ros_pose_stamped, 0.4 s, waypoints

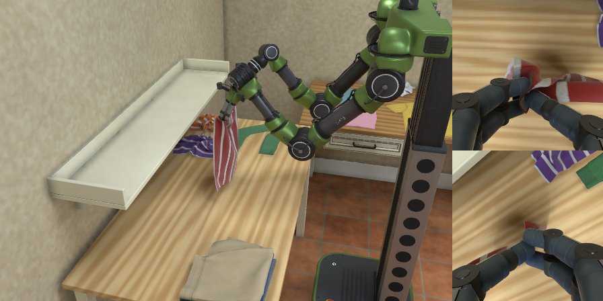R 663 -83 402, 40 1 -92, -45 -87 -20, 0, tips 0 -2 141, 12 4 143, -12 3 143. L 661 123 402, 41 1 -91, -8 -100 -4, 0, tips 0 6 142, 12 -6 144, -12 -6 145. Base. Camera 201 1634 1182, 25 -82 -51, -96 -28 -2
right_pose: {position: {x: 0.6634, y: -0.0827, z: 0.4023}, orientation: {x: -0.947, y: 0.247, z: -0.197, w: 0.056}}
right_gripper: {position: 0.0000}
right_thumb: {thumb_x: 0.0000, thumb_y: -0.0019, thumb_z: 0.1410}
right_index: {index_x: 0.0115, index_y: 0.0039, index_z: 0.1434}
right_middle: {middle_x: -0.0115, middle_y: 0.0027, middle_z: 0.1432}
left_pose: {position: {x: 0.6614, y: 0.1230, z: 0.4020}, orientation: {x: -0.977, y: 0.045, z: -0.207, w: 0.013}}
left_gripper: {position: 0.0000}
left_thumb: {thumb_x: 0.0000, thumb_y: 0.0055, thumb_z: 0.1416}
left_index: {index_x: 0.0115, index_y: -0.0059, index_z: 0.1443}
left_middle: {middle_x: -0.0115, middle_y: -0.0055, middle_z: 0.1446}
base: {forward: 0.0000, left: 0.0000, turn_left: 0.000}

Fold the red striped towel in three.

right_pose: {position: {x: 0.7039, y: -0.0825, z: 0.4136}, orientation: {x: -0.941, y: 0.245, z: -0.225, w: 0.061}}
right_gripper: {position: 0.0003}
right_thumb: {thumb_x: 0.0000, thumb_y: 0.0124, thumb_z: 0.1326}
right_index: {index_x: 0.0115, index_y: -0.0077, index_z: 0.1376}
right_middle: {middle_x: -0.0115, middle_y: -0.0075, middle_z: 0.1381}
left_pose: {position: {x: 0.7019, y: 0.1239, z: 0.4139}, orientation: {x: -0.969, y: 0.071, z: -0.235, w: 0.022}}
left_thumb: {thumb_x: 0.0000, thumb_y: -0.0105, thumb_z: 0.1326}
left_index: {index_x: 0.0115, index_y: 0.0077, index_z: 0.1381}
left_middle: {middle_x: -0.0115, middle_y: 0.0079, middle_z: 0.1382}
base: {forward: 0.0000, left: -0.0002, turn_left: 0.000}
